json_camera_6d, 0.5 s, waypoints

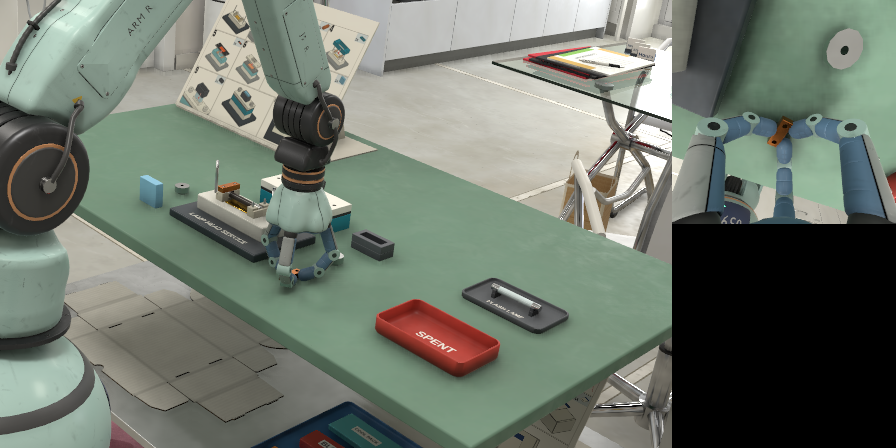R -62 81 1431, -10 91 40, 71 35 -61, 15, tips 0 -18 133, 12 8 132, -13 8 132. Base. Camera 629, 10 -91 -40
{"arm": {"position": [-0.062, 0.081, 1.431], "rotation": [0.699, -0.220, 0.681, 0.708, 0.347, -0.615], "gripper": 0.015, "thumb": [0.000, -0.018, 0.133], "index": [0.012, 0.008, 0.132], "middle": [-0.013, 0.008, 0.132]}, "base": [0.000, 0.000, 0.000]}

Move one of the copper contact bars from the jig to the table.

{"arm": {"position": [-0.062, 0.080, 1.431], "rotation": [0.699, -0.221, 0.680, 0.708, 0.347, -0.615], "gripper": 0.031, "thumb": [0.000, -0.024, 0.133], "index": [0.020, 0.012, 0.132], "middle": [-0.020, 0.012, 0.132]}, "base": [0.000, 0.000, 0.000]}
